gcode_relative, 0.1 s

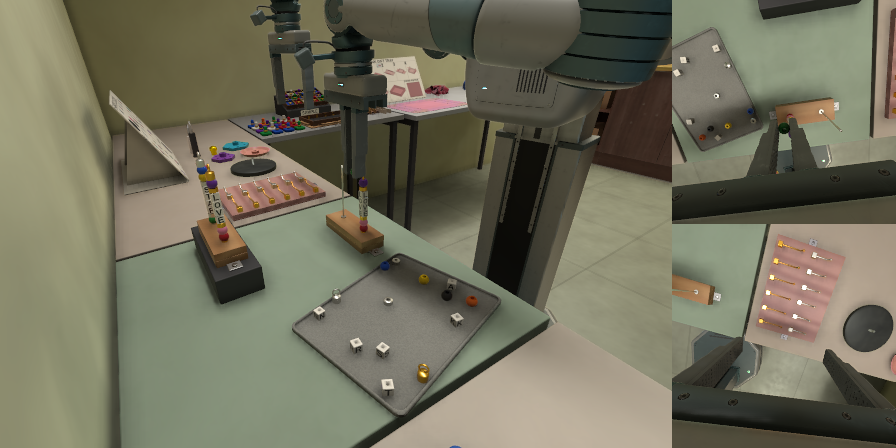R 459 -422 254, 0 0 -100, 0 -100 0, 128. L 561 -63 181, 0 0 -100, -14 -99 0, 17. Base. Camera 970 408 400, -53 -70 -47, -78 62 -4

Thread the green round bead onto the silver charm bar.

T2 G91 G1 X-8.8 Y-19.2 Z3.6 A0.0 B0.0 C0.0 S13.8
